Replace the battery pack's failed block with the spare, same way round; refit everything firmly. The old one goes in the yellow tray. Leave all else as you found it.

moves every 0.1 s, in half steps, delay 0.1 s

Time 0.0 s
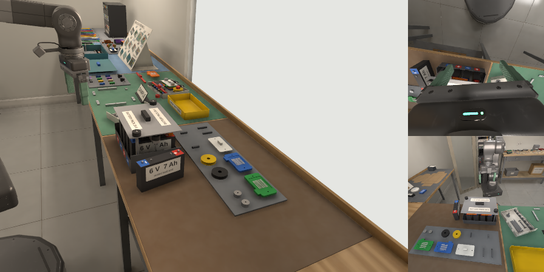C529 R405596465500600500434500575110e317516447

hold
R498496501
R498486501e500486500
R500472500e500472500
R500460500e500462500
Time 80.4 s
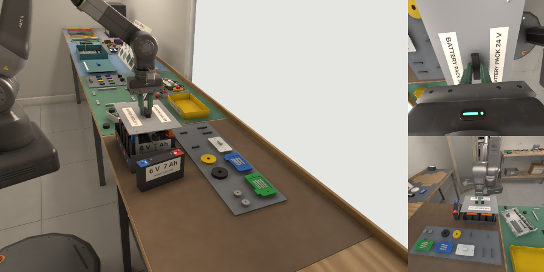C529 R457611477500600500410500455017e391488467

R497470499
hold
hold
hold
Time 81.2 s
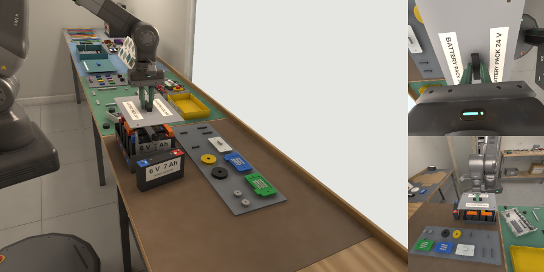C529 R459603472500600500411500455017e388486464

R557500394
R556502392
R556502392
R556502392
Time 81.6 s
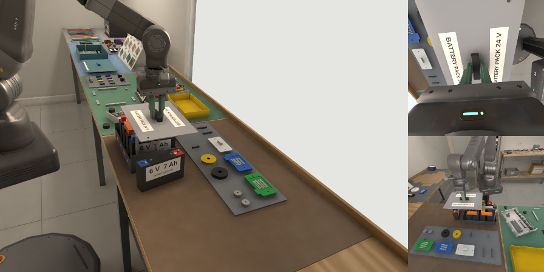C529 R471603450500600500410500455017e397489457

R556502392
R556502392
R554502393
R555504394
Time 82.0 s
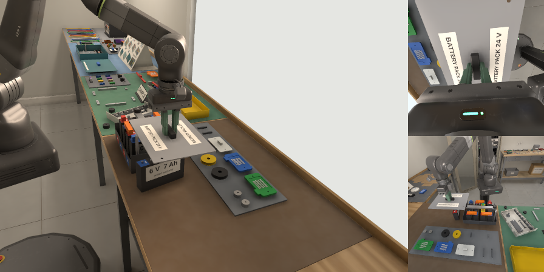C529 R484604427500600500411500455017e408495447

R555512396
R553526397
R548546405
R542566418
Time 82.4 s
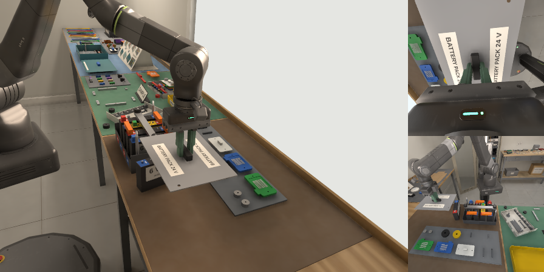C529 R496607404500600500410500455017e420505436

R531588436
R522602454
R513608476
R505606490
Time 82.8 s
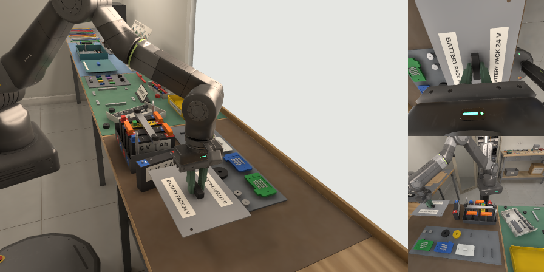C529 R504625390500600500411500455017e432520427

R499584498
R498560501
R497536503
R497522503
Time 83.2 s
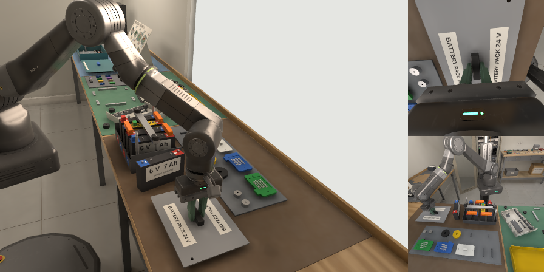C529 R505644388500600500410500455017e439530424

R498510501
hold
hold
R498498501500500500521
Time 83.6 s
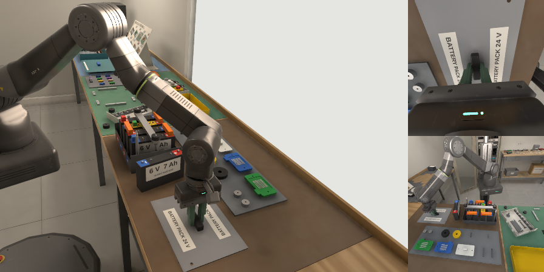C529 R505647388500600500410500456017e440532424

hold
hold
hold
hold
hold
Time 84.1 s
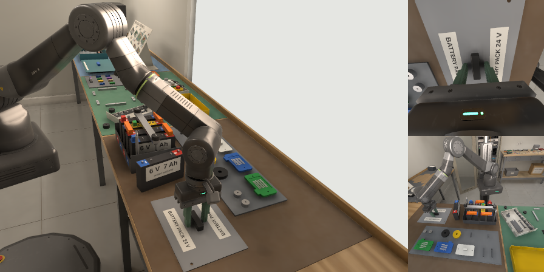C529 R505647388500600500410500455038e440532424

R496482501500502500494
R496452501500508500500
R494420506500516500500
R487400517500524500500
R478392533500532500500
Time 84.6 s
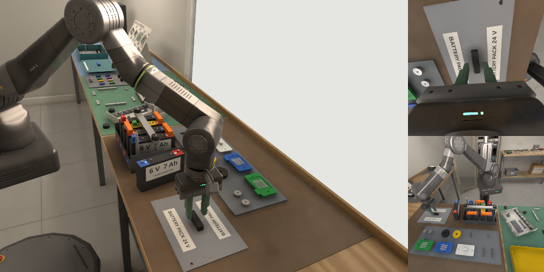C529 R504638389500600500408500461032e437527425

R464398550500538500500
R453416567500542500500
R446438582500544500500
R439458593501546502500
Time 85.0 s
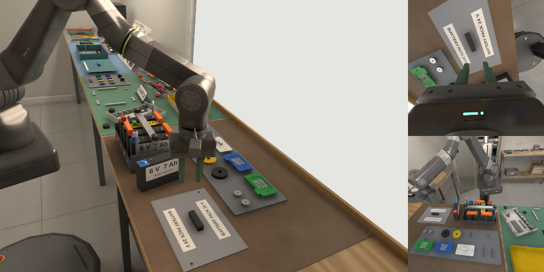C529 R498618399501600499401501487032e425511433

R435476599503548501500
R435488599502548499500
R433494599500550500500
R433496601501550502500
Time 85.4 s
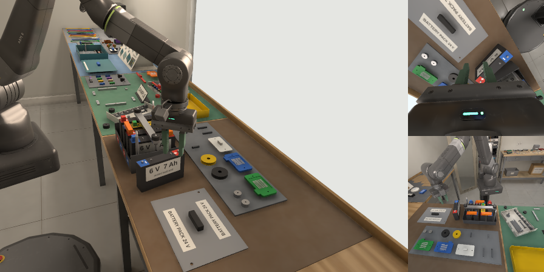C529 R485612419501600500402501522032e413499444

R433496601503550501500
R433496601502550499500
R433496601500548500500
R433498601500546500500
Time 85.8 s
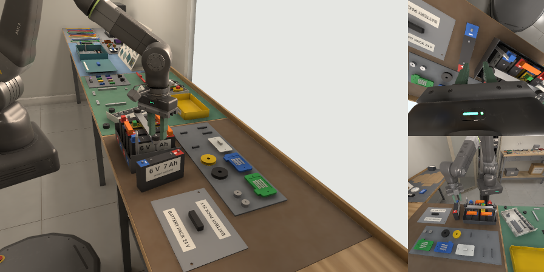C529 R471611441501600500417501556032e402491453

R435498601502544499500
R433498601503540501500
R433500599501538502500
R440506590501532502500
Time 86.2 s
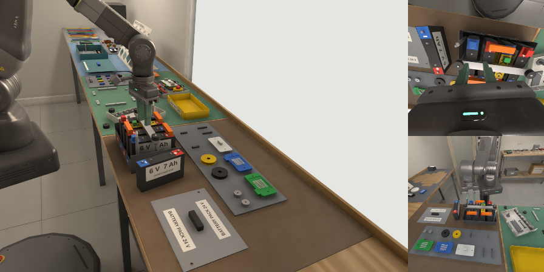C529 R457611462501600500439501579032e391487462

R451512574502524499500
R468514549502516499500
R486506522
hold
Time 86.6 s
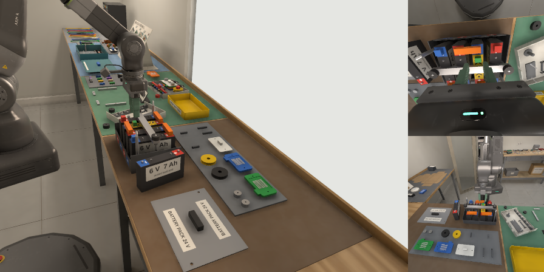C529 R446613478501600499455501589032e385486467

hold
hold
hold
R497528499
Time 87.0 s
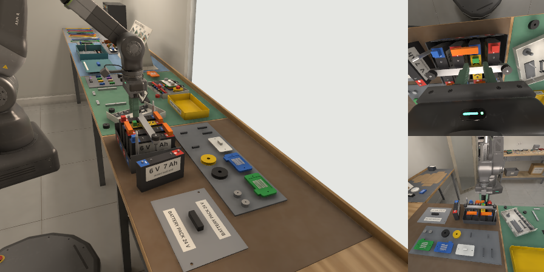C529 R446613479500600500456500590032e385486468

R497552497
R499550498
R499532498
R497516499
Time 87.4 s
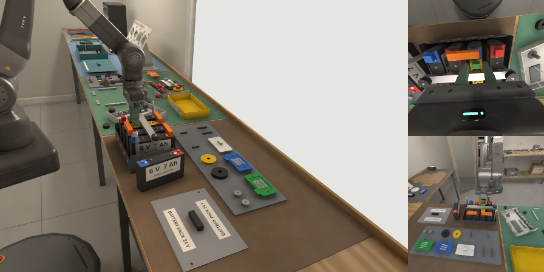C529 R446622479500600500456500590032e391488470

hold
hold
R498498501500500500468
hold
hold
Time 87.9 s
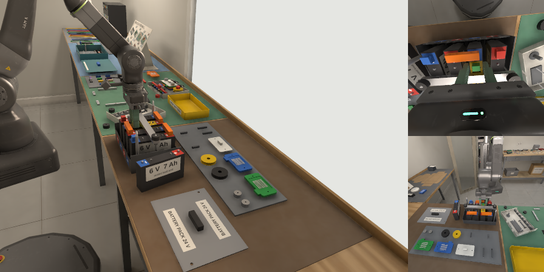C529 R446623479500600500456500590032e393489471

hold
hold
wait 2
R499492498
R499484498
